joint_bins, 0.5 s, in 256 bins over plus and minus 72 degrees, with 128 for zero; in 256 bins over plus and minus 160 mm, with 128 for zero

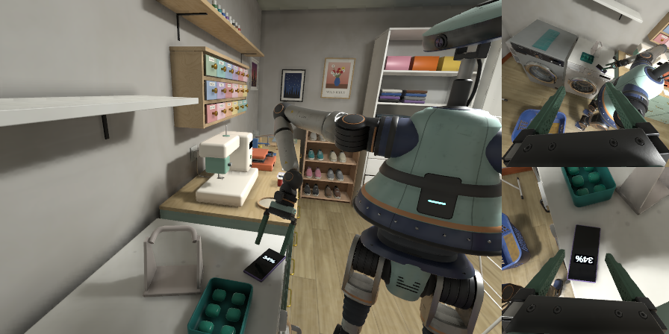R joints 67 115 -127 140 -5 -31 -97, 239 -395 59, 57 -4 -82, -7 -100 0, 80. L joints 45 111 2 95 -17 98 -15, 252 326 579, 28 -77 -58, -77 -54 35, 80. Torso joints 439. Camera 849 -118 532, -82 -48 -30, -52 86 3

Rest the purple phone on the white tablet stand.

125 110 123 118 110 121 155 255 128 128 128 128 128 128 128 255 128
